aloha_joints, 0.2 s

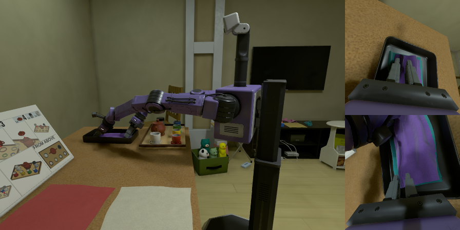R joints 90 -18 74 34 -62 -51 -134, 645 209 32, 37 48 -80, 38 -86 -34, 18. L joints 98 17 42 40 -69 -32 -108, 821 287 31, 72 9 -69, 38 -88 29, 18. Torso joints 677. Base. Camera -138 1044 410, 48 -85 -22, -87 -49 -1
[1.719, 0.298, 0.737, 0.703, -1.212, -0.566, -1.893, 0.19, 1.572, -0.310, 1.287, 0.601, -1.078, -0.888, -2.341, 0.19, 0.677, 0.000, 0.000, 0.000]

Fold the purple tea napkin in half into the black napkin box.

[1.724, 0.301, 0.734, 0.710, -1.214, -0.565, -1.888, 0.19, 1.578, -0.304, 1.282, 0.616, -1.084, -0.879, -2.327, 0.19, 0.677, 0.000, 0.000, 0.000]
